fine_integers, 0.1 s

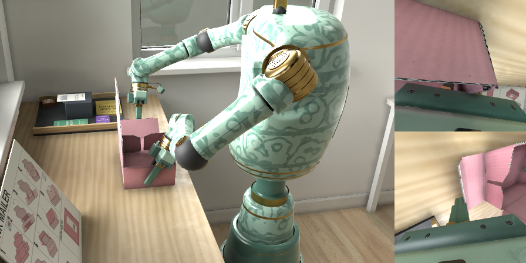R 472 -334 60, 1 47 -88, -22 86 46, 0. L 408 28 32, 52 27 -81, -28 95 13, 21. Base. Camera 299 1284 839, -3 -89 -45, -100 2 4
47174,-33400,6015,-3280,29683,7408,0,40795,2786,3181,-3036,25231,2829,2074,0,0,0

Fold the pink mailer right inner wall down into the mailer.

47013,-32400,4891,-3412,29216,9306,0,41008,2871,2628,-3164,24996,3068,1966,2,-20,-7
